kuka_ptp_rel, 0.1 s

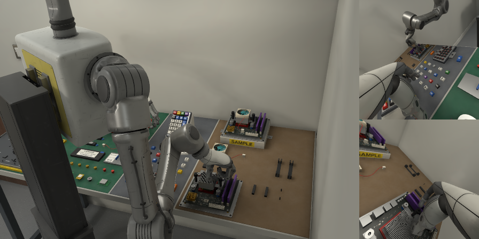R joints -13 22 -37 127 -28 -95 75, 383 -262 66, 1 -2 -100, 75 -66 2, 11, tips 17 31 122, 18 70 123, 7 48 73, -11 46 64. L joints 27 72 -65 139 58 -42 -11, 378 192 133, 0 0 -100, -14 99 0, 104, tips 9 10 133, 25 -112 135, 7 -113 135, -11 -113 131. Torso joints 906. Base. Camera -307 -903 880, 54 67 -51, 75 -66 -7

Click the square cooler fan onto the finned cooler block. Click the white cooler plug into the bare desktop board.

R: PTP_REL {A1 0.34, A2 -0.14, A3 0.09, A4 0.56, A5 0.10, A6 -0.80, A7 -0.47}
R: GRIP(12.0)
R: SET_index({index_x 0.4, index_y -1.9, index_z -0.1})
R: SET_middle({middle_x 0.0, middle_y 0.6, middle_z 1.1})
R: SET_ring({ring_x 0.0, ring_y -0.9, ring_z 1.6})
